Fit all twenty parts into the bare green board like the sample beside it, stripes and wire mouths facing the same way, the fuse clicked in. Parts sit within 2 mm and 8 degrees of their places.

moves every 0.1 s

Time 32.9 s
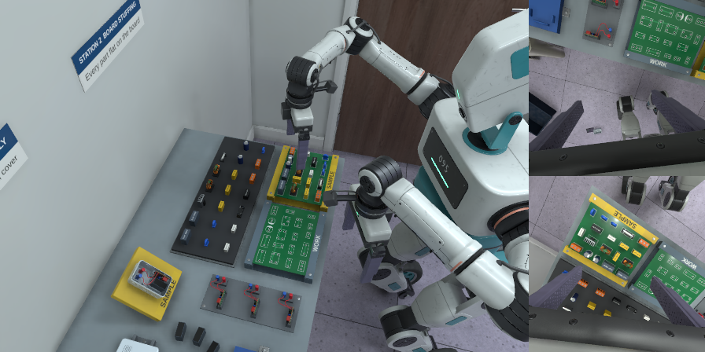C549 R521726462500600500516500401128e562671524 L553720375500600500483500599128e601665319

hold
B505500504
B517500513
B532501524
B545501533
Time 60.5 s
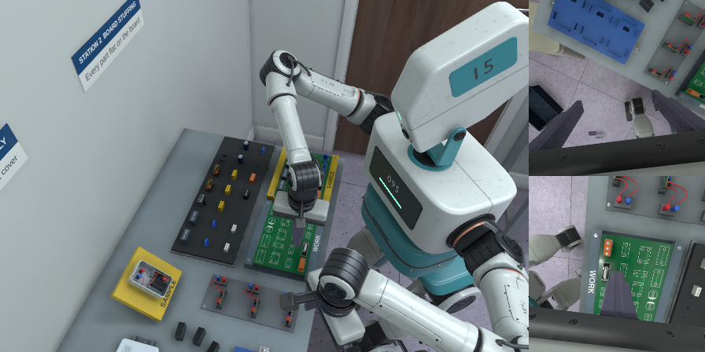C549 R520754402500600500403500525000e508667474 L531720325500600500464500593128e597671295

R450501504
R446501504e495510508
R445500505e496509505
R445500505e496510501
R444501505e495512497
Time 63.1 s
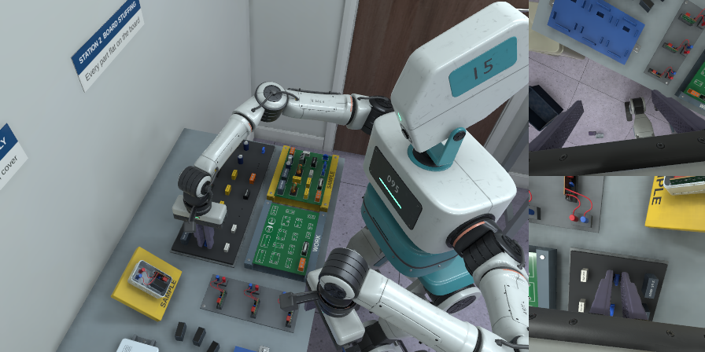C549 R459763406500600500403500525006e502686467 L531720325500600500464500593128e597671295

hold
hold
R500499500
R500492500
R501484500
R508477501
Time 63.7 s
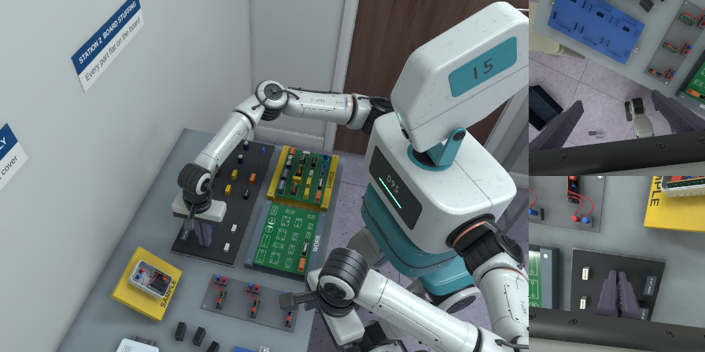C549 R459760406500600500403500525005e502685468 L531720325500600500464500593128e597671295

R518474501
R533482502
R547493503e505484522
R553499504e507483522
R555500505
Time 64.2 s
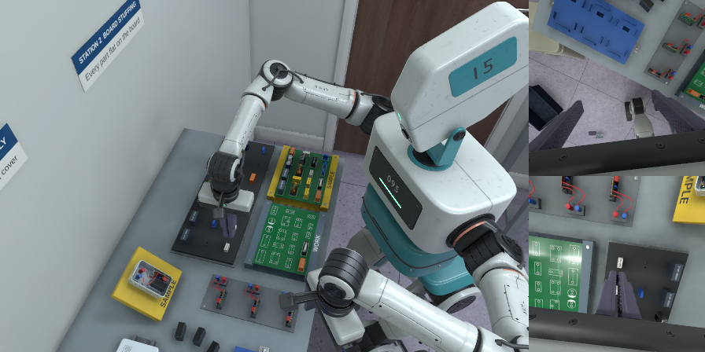C549 R479752408499600500403499525005e505675478 L531720325500600500464500593128e597671295

R556500504
R556501504
R555501504
R555500503
R556500504e506488499
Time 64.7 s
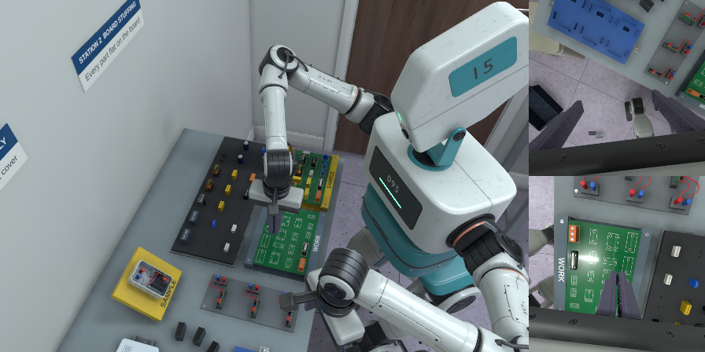C549 R510752411499600500403499525005e508669485 L531720325500600500464500593128e597671295

R554501504e507486495
R544505503
R532510502
R517513501
R507513500
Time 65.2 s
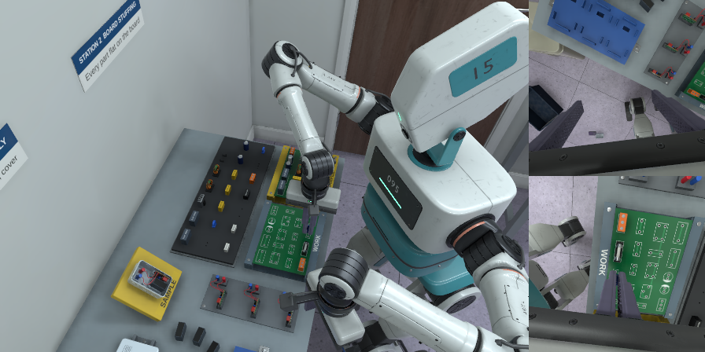C549 R530756413500600500403500525005e510665481 L531720325500600500464500593128e597671295

R501508499
R500503500
hold
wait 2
R499501500
R499502500
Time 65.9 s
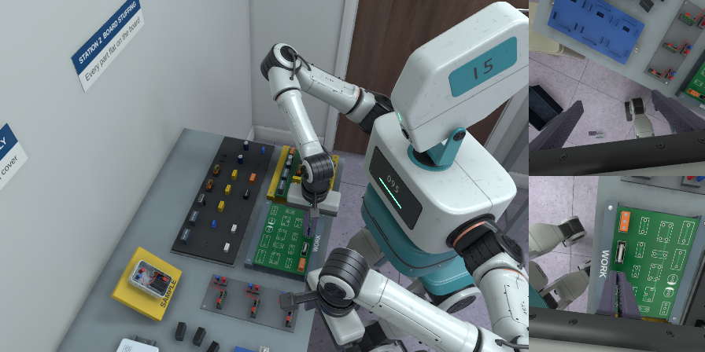C549 R531758413500600500403500525005e509666481 L531720325500600500464500593128e597671295

R500504500
R500505499
R500505499
R500504500
hold
